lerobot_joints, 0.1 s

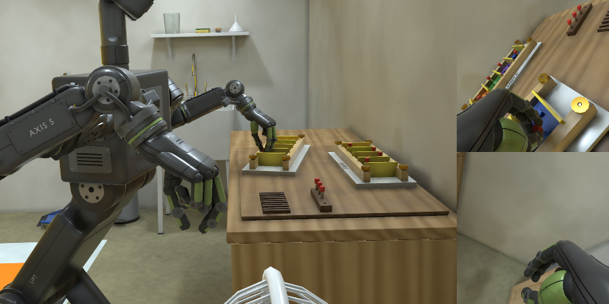R joints 142 104 -116 117 84 -80 10, 369 -455 187, 0 0 -100, 100 9 0, 14, tips 15 32 124, 24 61 126, 7 62 125, -10 40 66, -21 39 60. L joints 132 129 -107 103 93 -79 -38, 252 574 84, 6 -1 -100, -97 24 -6, 2, tips 16 -38 124, 25 -58 125, 6 -53 125, -10 -43 56, -22 -42 51. Torso joints 403. Base. Camera 624 -1144 445, -27 94 -21, 96 27 -3
{"right_j1.pos": 141.6, "right_j2.pos": 104.0, "right_j3.pos": -116.1, "right_j4.pos": 116.9, "right_j5.pos": 84.3, "right_j6.pos": -80.2, "right_j7.pos": 9.9, "right_grip.pos": 15, "right_thumb_x.pos": 14.8, "right_thumb_y.pos": 32.4, "right_thumb_z.pos": 124.1, "right_index_x.pos": 23.7, "right_index_y.pos": 61.3, "right_index_z.pos": 125.7, "right_middle_x.pos": 6.6, "right_middle_y.pos": 61.7, "right_middle_z.pos": 125.3, "right_ring_x.pos": -9.5, "right_ring_y.pos": 39.9, "right_ring_z.pos": 66.0, "right_little_x.pos": -21.4, "right_little_y.pos": 38.8, "right_little_z.pos": 59.6, "left_j1.pos": 131.8, "left_j2.pos": 129.5, "left_j3.pos": -106.9, "left_j4.pos": 103.4, "left_j5.pos": 92.8, "left_j6.pos": -79.3, "left_j7.pos": -37.7, "left_grip.pos": 2, "left_thumb_x.pos": 15.9, "left_thumb_y.pos": -38.4, "left_thumb_z.pos": 123.7, "left_index_x.pos": 24.6, "left_index_y.pos": -57.8, "left_index_z.pos": 125.4, "left_middle_x.pos": 6.3, "left_middle_y.pos": -53.1, "left_middle_z.pos": 124.9, "left_ring_x.pos": -9.8, "left_ring_y.pos": -42.6, "left_ring_z.pos": 55.6, "left_little_x.pos": -22.2, "left_little_y.pos": -41.7, "left_little_z.pos": 50.8, "t1.pos": 403.0, "forward.pos": 0.0, "left.pos": 0.0, "turn_left.pos": 0.0}

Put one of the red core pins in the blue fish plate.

{"right_j1.pos": 141.6, "right_j2.pos": 104.0, "right_j3.pos": -116.1, "right_j4.pos": 116.9, "right_j5.pos": 84.3, "right_j6.pos": -80.2, "right_j7.pos": 9.9, "right_grip.pos": 15, "right_thumb_x.pos": 14.8, "right_thumb_y.pos": 32.5, "right_thumb_z.pos": 124.1, "right_index_x.pos": 24.4, "right_index_y.pos": 61.6, "right_index_z.pos": 125.7, "right_middle_x.pos": 6.6, "right_middle_y.pos": 62.1, "right_middle_z.pos": 125.4, "right_ring_x.pos": -9.6, "right_ring_y.pos": 39.9, "right_ring_z.pos": 65.5, "right_little_x.pos": -21.2, "right_little_y.pos": 38.7, "right_little_z.pos": 59.6, "left_j1.pos": 131.8, "left_j2.pos": 129.4, "left_j3.pos": -107.0, "left_j4.pos": 103.3, "left_j5.pos": 92.8, "left_j6.pos": -79.2, "left_j7.pos": -37.7, "left_grip.pos": 0, "left_thumb_x.pos": 16.9, "left_thumb_y.pos": -43.4, "left_thumb_z.pos": 122.7, "left_index_x.pos": 23.6, "left_index_y.pos": -52.8, "left_index_z.pos": 124.4, "left_middle_x.pos": 6.3, "left_middle_y.pos": -52.1, "left_middle_z.pos": 124.9, "left_ring_x.pos": -9.9, "left_ring_y.pos": -42.8, "left_ring_z.pos": 55.4, "left_little_x.pos": -21.5, "left_little_y.pos": -41.7, "left_little_z.pos": 51.6, "t1.pos": 403.0, "forward.pos": 0.0, "left.pos": 0.0, "turn_left.pos": 0.0}
